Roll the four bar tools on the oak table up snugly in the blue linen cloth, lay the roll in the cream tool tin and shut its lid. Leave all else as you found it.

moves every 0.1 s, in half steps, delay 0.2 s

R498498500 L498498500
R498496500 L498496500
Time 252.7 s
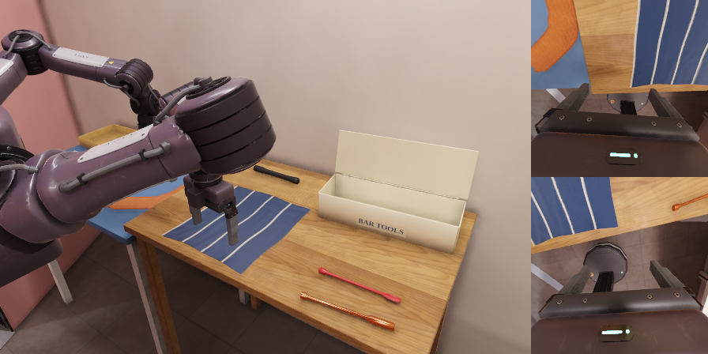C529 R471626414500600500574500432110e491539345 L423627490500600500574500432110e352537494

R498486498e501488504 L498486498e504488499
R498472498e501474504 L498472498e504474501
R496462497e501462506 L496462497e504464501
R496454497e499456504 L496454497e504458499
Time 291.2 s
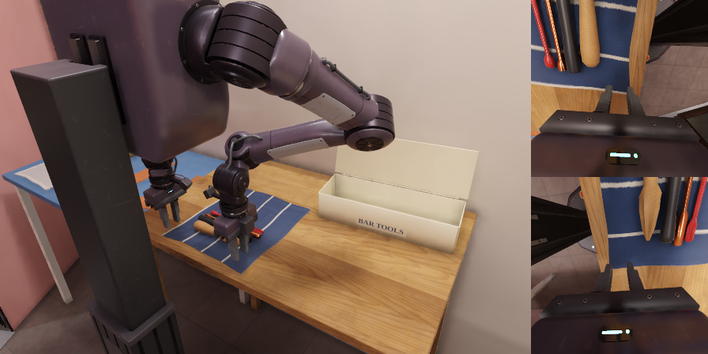C529 R481661432500600500560500580026e551570418 L429661470500600500440500420026e386556525

R499522496 L499522496
R500514500500500500493 L500512500500500500493
R502506502 L504506503
R505506505500502500490 L505504505500500500490
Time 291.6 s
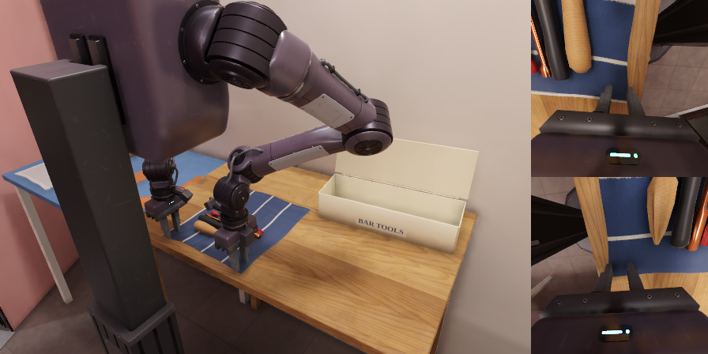C529 R480667432500600500560500580026e551571418 L429667469500600500440500420026e387558524

R507506507502502500490 L507504509
R507506507500500500493 L508504511
R509506508 L505504509502498500491
R507506505502500498492 L505504507502498500492e510500504
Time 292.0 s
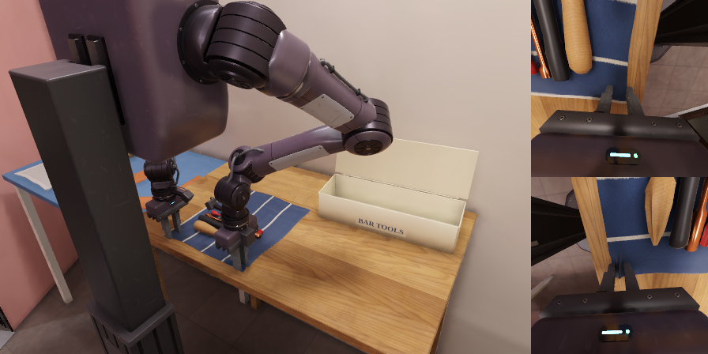C529 R481667432500600500560500580016e551570418 L430667470500600500440500420016e388558524

R506506503502500500494 L502504502500500500495
R502506498500500500500
hold
hold
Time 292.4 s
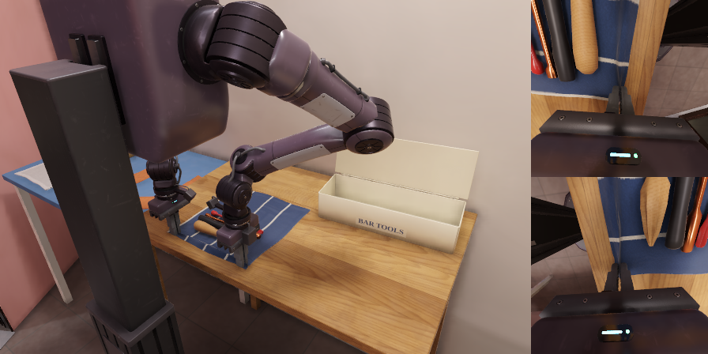C529 R482667434500600500560500580004e551570418 L431667471500600500440500420002e388557525

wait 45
R504498501 L500496500
R504484501 L500482500
R504472501500502500495 L502470500
R502470500 L500468502
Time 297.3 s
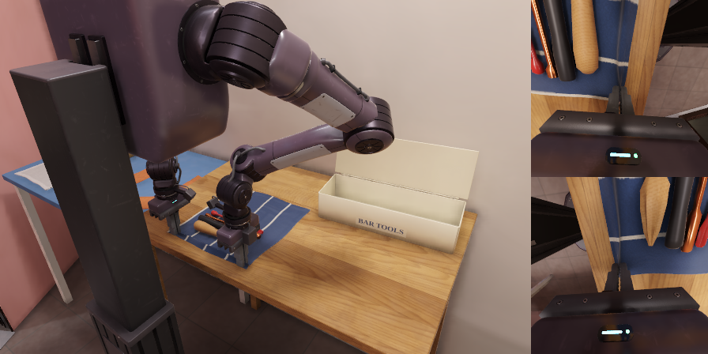C529 R482667434500600500560500580003e552569418 L431666471500600500440500420002e388557525

R500478498 L500478500
R500490498 L500490498
R500498498
hold
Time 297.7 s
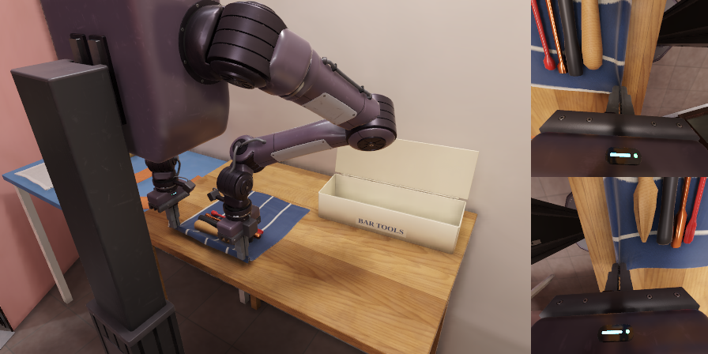C529 R482661434500600500560500580002e553568418 L431661472500600500440500420002e386555525

hold
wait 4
R501500496 L501500496
hold
hold
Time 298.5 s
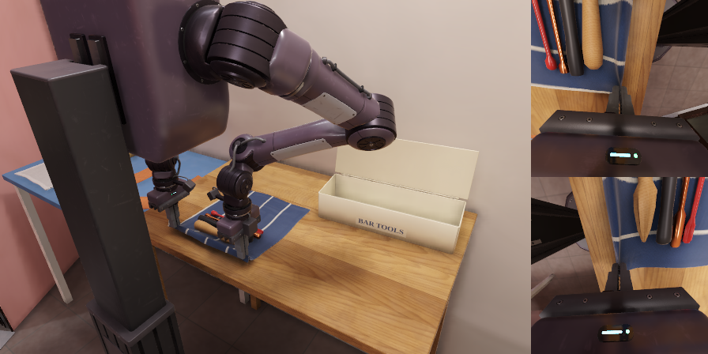C529 R482661434500600500560500580002e553568418 L431661472500600500440500420002e386555525

hold
R512480514 L512478514
R524460530 L525458532
R533456544e518462515 L533456546
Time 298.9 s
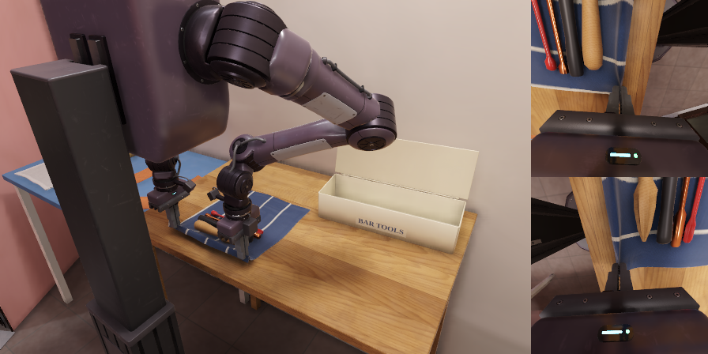C529 R483661434500600500560500580002e553568418 L431660472500600500440500420002e386555525

R540462551 L540462553
R544472556 L543474558e524476516
R543486558 L545486560
R545500558 L545498560
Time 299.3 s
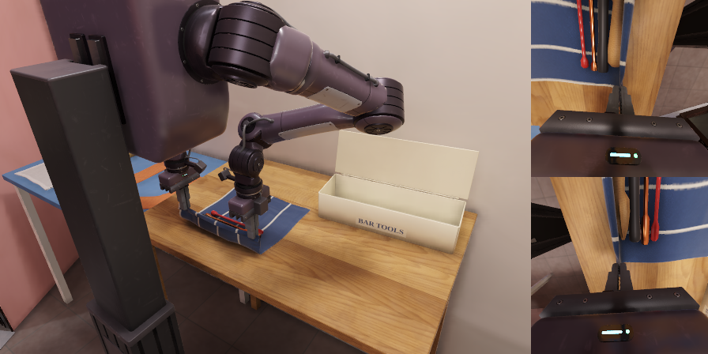C529 R492651447500600500560500580002e557559420 L441651484500600500440500420002e389549529

R544512556 L545510558502500500500
R538524551 L540524553
R532532542 L533532546
R522534530 L524534530
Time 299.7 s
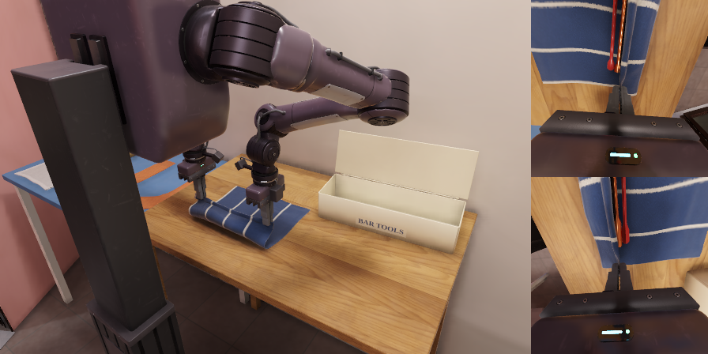C529 R500653458500600500560500580002e559557420 L450652496500600500440500420002e392547530

R515532519e492504509 L515532519
R511530510 L510530514
R507526507502500500514 L509528509500500500514
R504516503 L503518505
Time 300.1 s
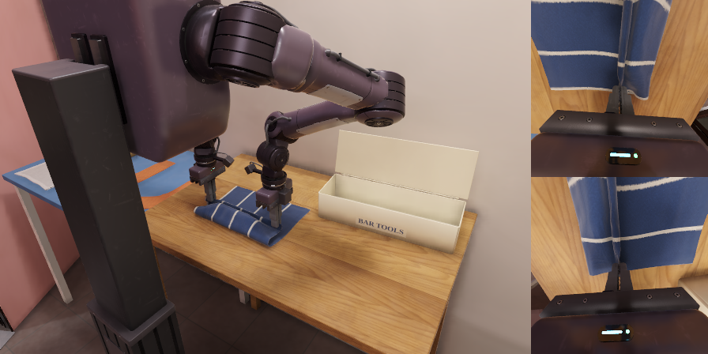C529 R505660465500600500560500580002e557558422 L455660503500600500440500420002e397550530

hold
hold
hold
L500498498
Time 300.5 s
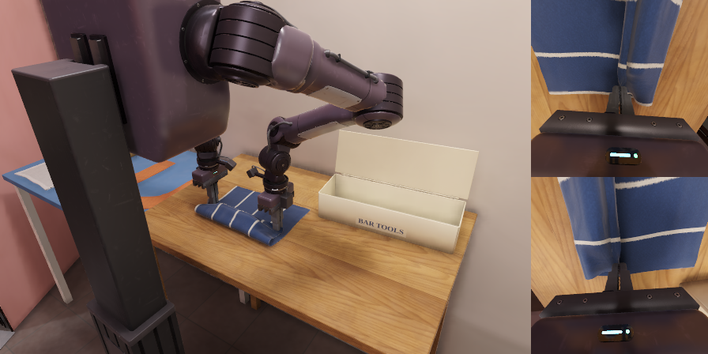C529 R506664466500600500560500580012e556559422 L456663504500600500440500420012e399552530

hold
hold
hold
hold
R500498500 L500498498
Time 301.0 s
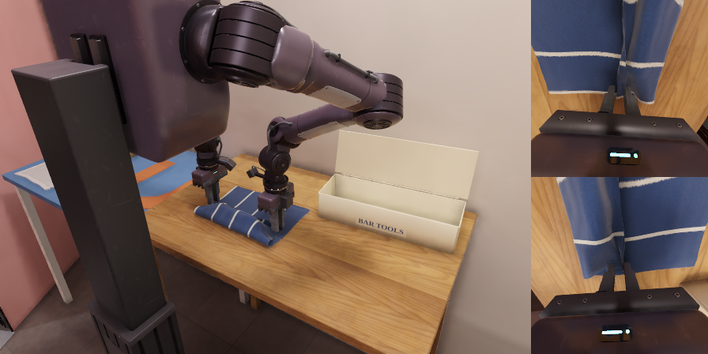C529 R506663466500600500560500580016e556559422 L456663504500600500440500420016e399552530

L500496498
hold
hold
hold
R500470498 L500472498
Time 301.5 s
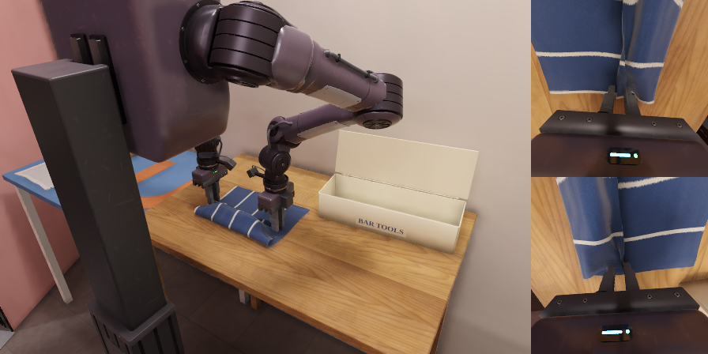C529 R506663466500600500560500580016e556559422 L456663504500600500440500420016e399552530

R503444505500500500510 L504444503500500500510e494470509
R522446528 L520446526e506470511
R540462551 L538462551e520478511
R552480567 L550480567e535486510
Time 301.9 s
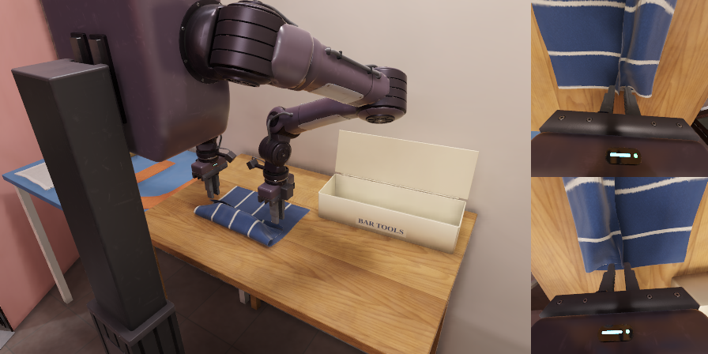C529 R508655469500600501560499580016e558555423 L458654507500600500440500420023e398547531

R555494576 L557492576
R557498576 L557498576
R552502569 L552502569
R539514549 L537514548
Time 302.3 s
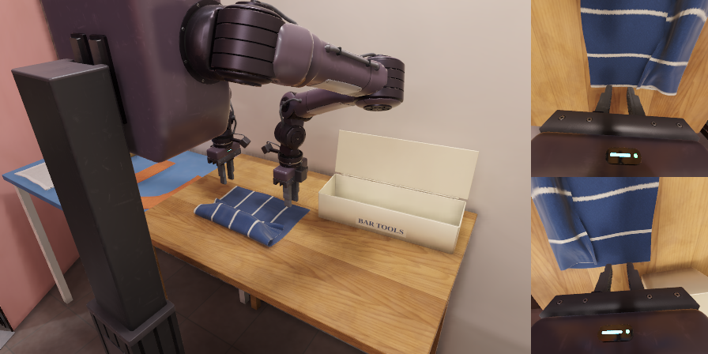C529 R519652483500600500560500580026e557552427 L468652521500600500440500420026e404545533

R522524528 L520526526
R509518509 L507518507
L500504500
R501500496
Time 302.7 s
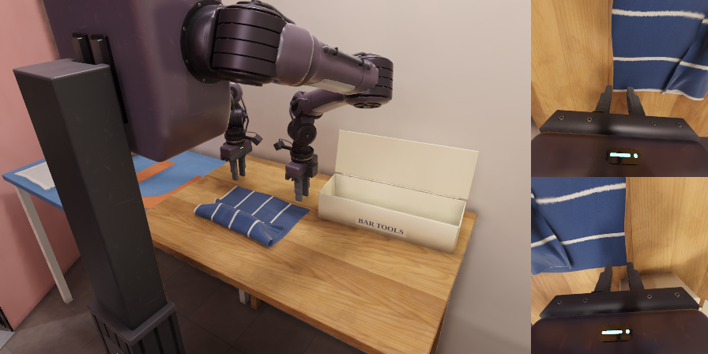C529 R526656493500600500560500580026e554552432 L476656531500600500440499420026e412547532

hold
L500500498
hold
R499510496 L499510496
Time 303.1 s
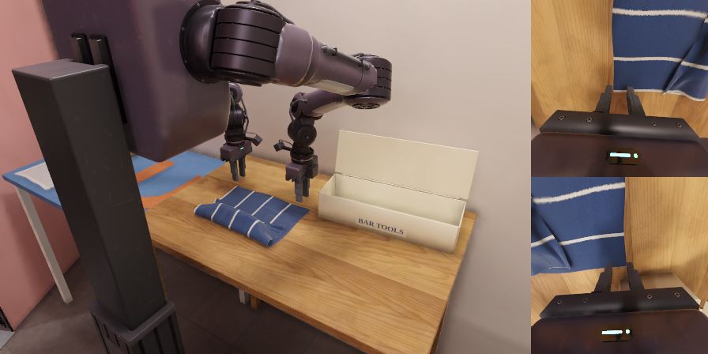C529 R526656493500600500560500580026e553553432 L475656531500600500440500420026e412547532

R497532493 L495530491
R495544493e482516511 L494542489
R497540493 L493540491
R497528495 L495530493
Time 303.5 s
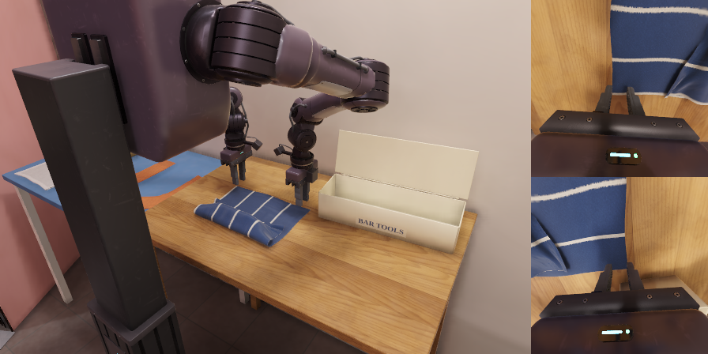C529 R526663492500600500560500580026e551555433 L475662530500600500440500420026e413550531

R499522496 L499522496
R499512496500500500493 L499512496500500498493
R497504493 L495504491
R494506489500500500490 L494502489500500500490
